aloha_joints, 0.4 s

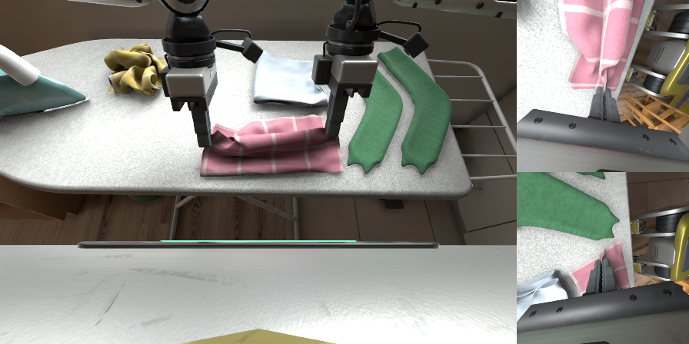R joints 83 35 -95 99 -72 94 -26, 344 -128 919, -47 1 -88, -88 0 47, 2. L joints 93 29 -108 102 116 -82 -23, 322 91 918, -47 0 -88, -88 0 47, 2. Torso joints 426. Base. Head 0 66. Camera 99 0 1275, 41 0 -91, 0 -100 0
[1.623, 0.503, -1.893, 1.781, 2.024, -1.437, -0.398, 0.02, 1.448, 0.616, -1.662, 1.733, -1.256, 1.637, -0.458, 0.02, 0.426, 0.000, 0.000, 0.000, 0.000, 1.150]

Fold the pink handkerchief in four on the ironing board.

[1.595, 0.479, -1.889, 1.698, 2.049, -1.471, -0.452, 0.01, 1.432, 0.572, -1.667, 1.636, -1.237, 1.668, -0.504, 0.00, 0.426, 0.000, 0.000, 0.000, 0.000, 1.149]
